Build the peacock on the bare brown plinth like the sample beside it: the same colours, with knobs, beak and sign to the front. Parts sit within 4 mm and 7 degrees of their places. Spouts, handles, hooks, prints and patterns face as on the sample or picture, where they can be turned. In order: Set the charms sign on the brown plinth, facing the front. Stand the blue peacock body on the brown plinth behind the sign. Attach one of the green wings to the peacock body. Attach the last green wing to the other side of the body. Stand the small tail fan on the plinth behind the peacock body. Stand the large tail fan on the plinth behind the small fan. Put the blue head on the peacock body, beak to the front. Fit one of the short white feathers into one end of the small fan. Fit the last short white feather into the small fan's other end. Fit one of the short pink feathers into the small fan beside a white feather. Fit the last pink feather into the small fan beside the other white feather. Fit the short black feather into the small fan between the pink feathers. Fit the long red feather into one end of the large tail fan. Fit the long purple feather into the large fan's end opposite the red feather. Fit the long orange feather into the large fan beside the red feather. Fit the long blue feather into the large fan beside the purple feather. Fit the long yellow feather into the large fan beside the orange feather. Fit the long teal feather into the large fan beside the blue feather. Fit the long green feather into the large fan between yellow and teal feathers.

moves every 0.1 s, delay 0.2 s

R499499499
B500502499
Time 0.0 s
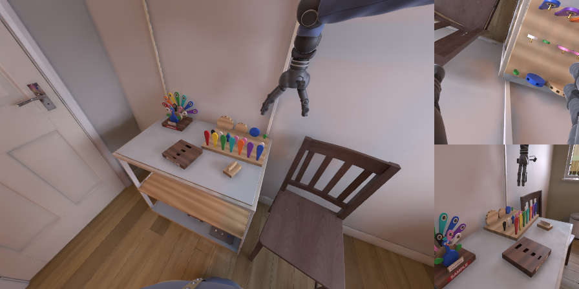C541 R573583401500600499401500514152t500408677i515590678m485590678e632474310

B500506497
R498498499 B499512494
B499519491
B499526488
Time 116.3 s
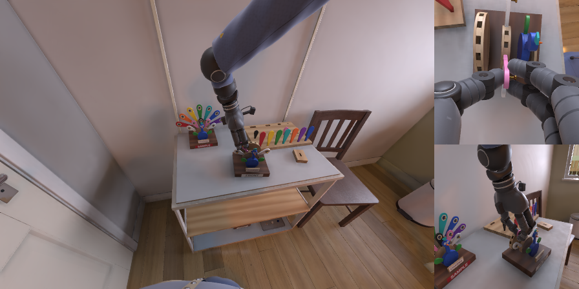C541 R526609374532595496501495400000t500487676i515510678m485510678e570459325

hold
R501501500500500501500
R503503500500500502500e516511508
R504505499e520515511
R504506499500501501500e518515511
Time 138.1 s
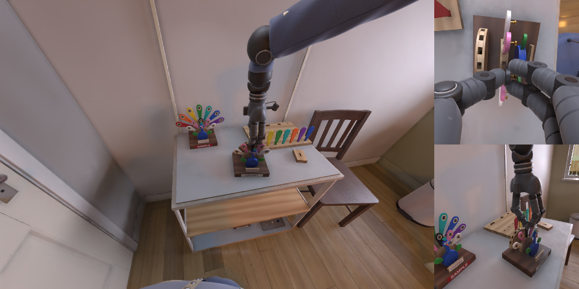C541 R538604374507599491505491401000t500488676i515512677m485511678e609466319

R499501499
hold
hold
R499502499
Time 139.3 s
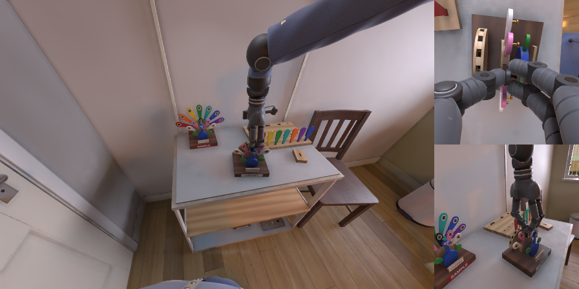C541 R538608374507599491505491401000t500489675i515512677m485511678e609469321

Rt500512495
Rt500509496i500492497m500491496
R499501499t500503499i500497499m500497499
R499500499t500499500i500501500m500501500
R499499499t500498500i500502500m500502500
R499498499t500497500i500503500m500503500
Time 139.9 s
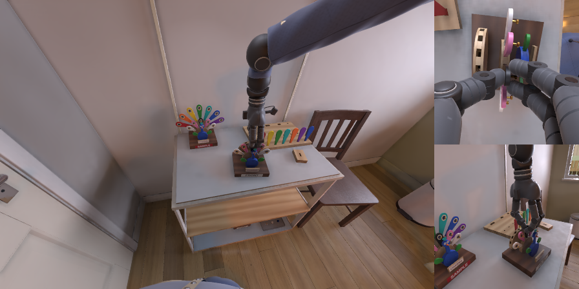C541 R538608374507599491505491401002t500487676i515513677m485512678e609469322

Rt500497500i500503500m500503500
R499496499
R499492499t500498500m500503500e500496496
R498486500501501500500t500498500i500501500e499493494
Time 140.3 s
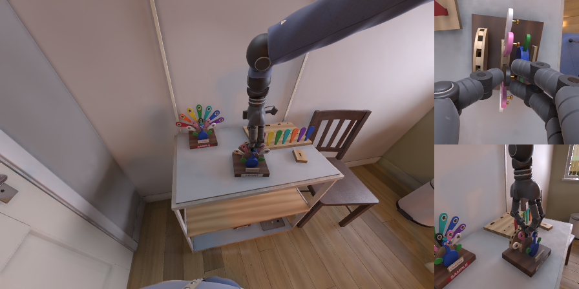C541 R538608374507599491505491401008t500484676i515515678m485514678e609469321

R498480501502506498500i500501500m500502500e496491494
R498478503502514496500t500498500e492491496
R499482507504521494500e487493500
R500488510505527492500t500498500i500502500m500501500e483497505
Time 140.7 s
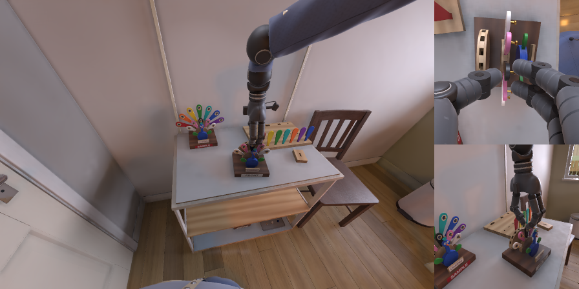C541 R537602375508599493499493400012t500482676i515517678m485517678e609466319

R501494513507532490500e480500510
R502498514509537489500m500501500e478502513
R503501514512539489500e477504515
R503502512513538490500e477505515
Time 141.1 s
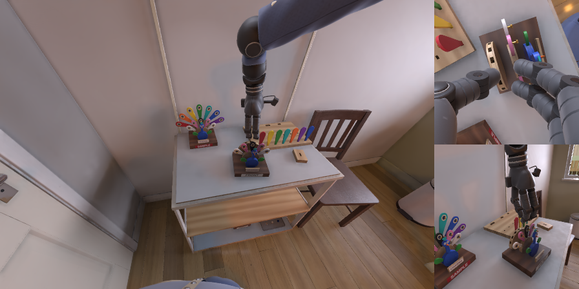C541 R539598381519598496452506412015t500480676i515518678m485518678e600464321

R503503512514538490500e477506515
R502502512515538491500e476507515
R501504511517538491500e466498509
R502504510519538491500e462495507
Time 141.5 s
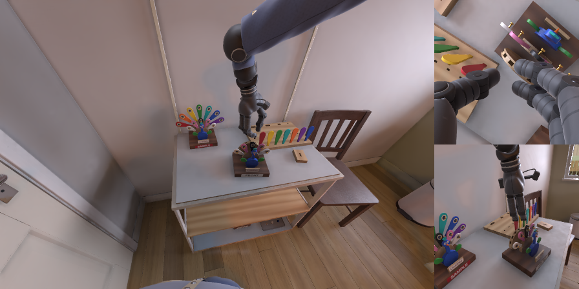C541 R540599385530595501419526447016t500480676i515519678m485518678e593465325

R502503510520537492500e466500509
R502504510521536493500e463498506
R503506510522535493500e463500507
R502505510523535493500e465505509
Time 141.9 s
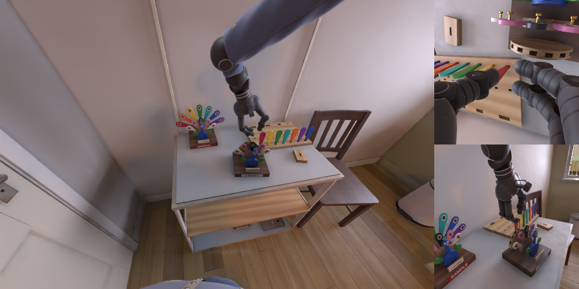C541 R542601390543590505410542505016t500480676i515519678m485518678e580464328

R503506510524535494500e463504507
R503506510525533495500e465506508
R503506510526531495500e474511512
R504508509525529496500e473512511
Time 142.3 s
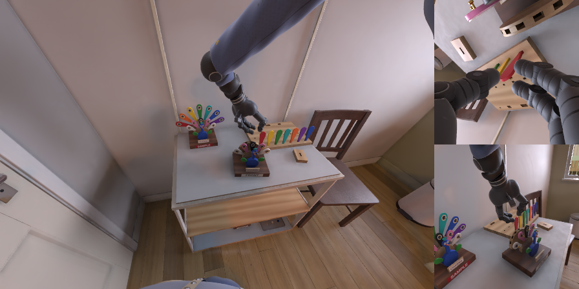C541 R544604396556582510434537566016t500480676i515519678m485518678e561464331

R506509508523525496500e469508506
R505508507520521497500e475509506
R505506504517516498500
R505506503514513498500
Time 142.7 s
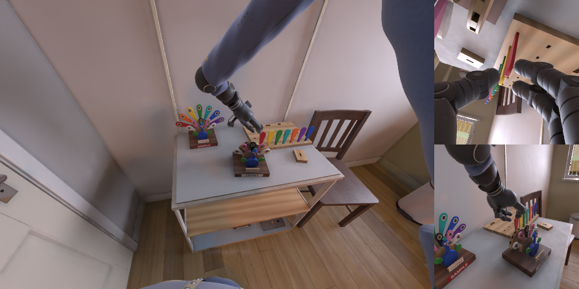C541 R547608400564575513466513593016t500480676i515519678m485518678e550468333

R504505502510509499500
R502504501506506499500
R501501500503503499500
hold
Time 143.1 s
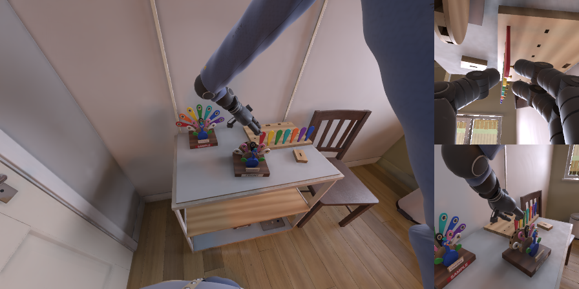C541 R549610401567572515480499598016t500480676i515519678m485518678e549471336

R499498499501500500500
hold
hold
R504504501
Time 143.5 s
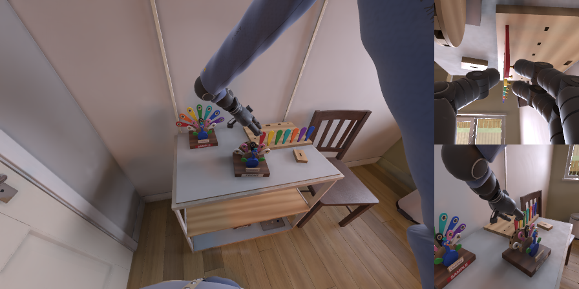C541 R549611401568572515481497598016t500480676i515519678m485518678e549472336

R509509502499500500500
R512512502
R512512502
R510509501
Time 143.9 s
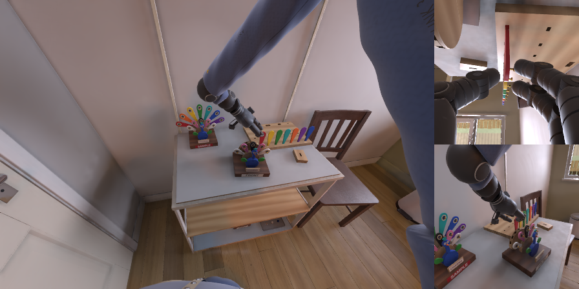C541 R553614402568572514481498598016t500480676i515519678m485518678e551474338

R506506500t500503500i500497500m500496500
R502502500i500496500m500495500e499503502
R501501499t500503501
Rt500503501i500496500m500495500
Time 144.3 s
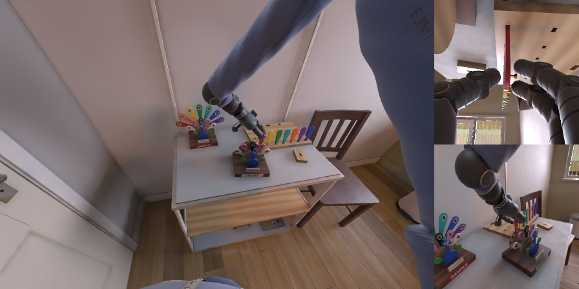C541 R556618402568572514481498598011t500482676i515517678m485516678e553476339

R499499499t500504500i500496500m500495500
Rt500505500i500496500m500495500
Rt500502500i500496500m500495500
R499497499t500503499i500498499m500498499
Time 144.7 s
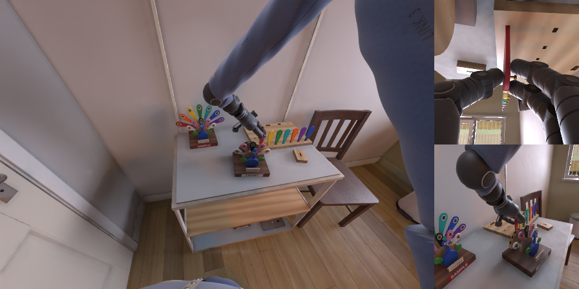C541 R556618402568572514481498598004t500486677i515513678m485511678e553475339

R499493499t500509496i500494498m500494497
R499487499500499500500t500515493i500491496m500490495
R499479499498498500500t500515493i500490496m500489495
R499473499496496499500t500515493i500489495m500488495
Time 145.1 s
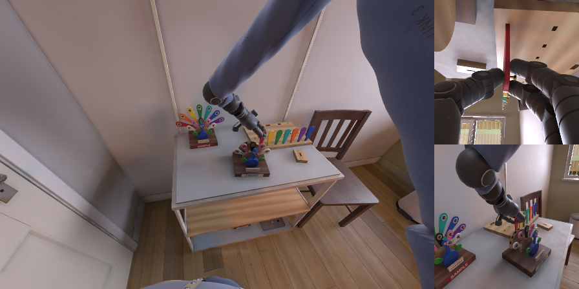C541 R556615402568572515481498598001t500487676i515512678m485510678e553474338

R496465499490490499500e498479484
R492459497483484499500e495474479
R485455495476477498500e491472476
R478457494472472498500e485475476
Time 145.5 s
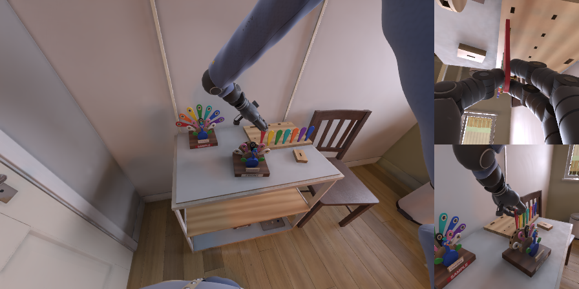C541 R555605402567573514471508595001t500487676i515511677m485510678e554468333

R471465493470469498500e480480479
R466475491470469499500e476486484
R463487490470468499500e474492489
R462494490471468500500e473496492
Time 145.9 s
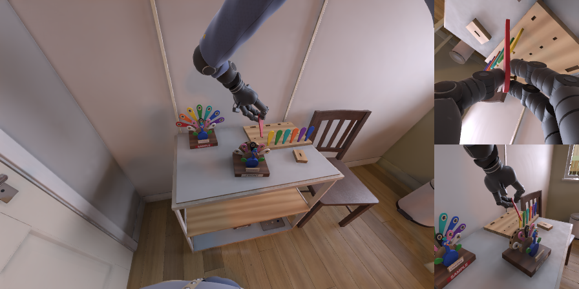C541 R544588399563577511434545560001t500487676i515511677m485510678e546455321

R464501490472468500500e475500495
R464504491472467501500e485506503
R465509491472466501500e492511510
R466512491473466502500
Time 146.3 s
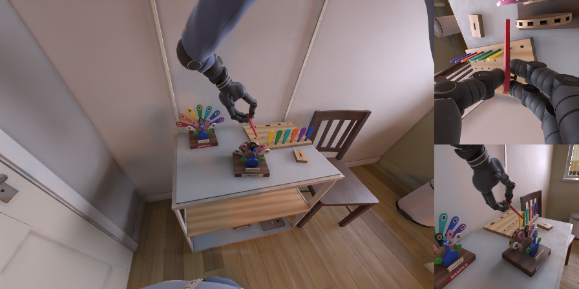C541 R531587396560580508420559510001t500487676i515511677m485510678e538453318

R466514491474466502500e487510508
R465516490474466502500e491515513
R465520489474465503500
R466522490475465503500e490517515
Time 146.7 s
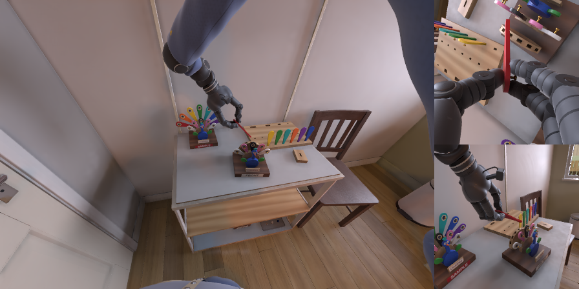C541 R515594391554584503432546443001t500487676i515511677m485510678e532458322

R467523490477467503500e492520517
R469525489479469504500e492521517
R474527489482473504500e497523519
R480525490485478503500e501522519
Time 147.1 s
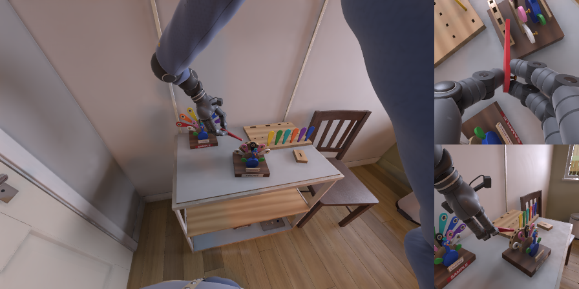C541 R501604387550587499468518407001t500487676i515511677m485510678e528465327

R492522492489483502500
R502518495493488502500
R507511496496492502500
R508505498497495501500
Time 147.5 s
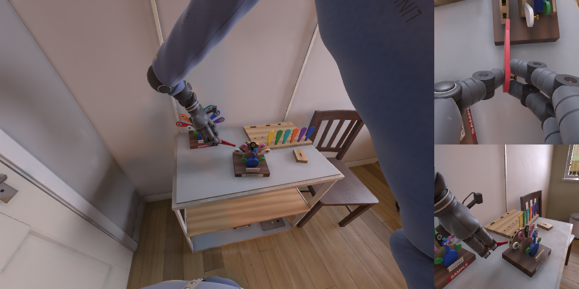C541 R496613384548588497491502400001t500487676i515511677m485510678e528471332

R505500499
hold
hold
hold
